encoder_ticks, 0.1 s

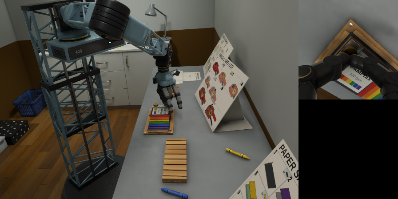R joints 17 84 58 130 -106 62 129, 411 262 75, -1 -1 -100, 97 -25 -1, 0, tips 0 -8 173, 30 94 176, 0 9 174, -30 95 176. Torso joints 758. Camera 1268 -627 704, -67 60 -44, 70 71 -9
2246,3000,2708,3528,840,2752,3518,0,0,-8,173,30,94,176,0,9,174,-30,95,176,758

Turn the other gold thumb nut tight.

2263,3042,2716,3517,812,2784,3750,0,0,0,170,30,94,176,0,-1,171,-30,95,176,755
